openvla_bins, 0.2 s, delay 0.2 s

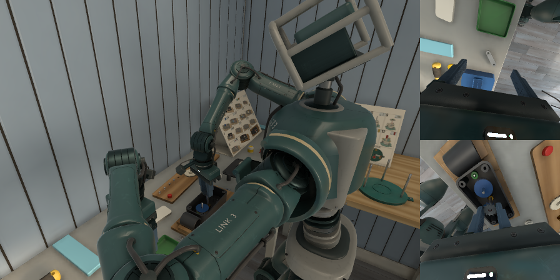R -12 183 876, 6 85 53, -65 -37 67, 27. L -178 237 584, 0 90 43, 85 23 -48, 99. Base. Camera 1494, 1 -90 -43

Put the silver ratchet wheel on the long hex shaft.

130 131 133 120 129 133 1 128 128 128 128 128 128 229 128 128 128
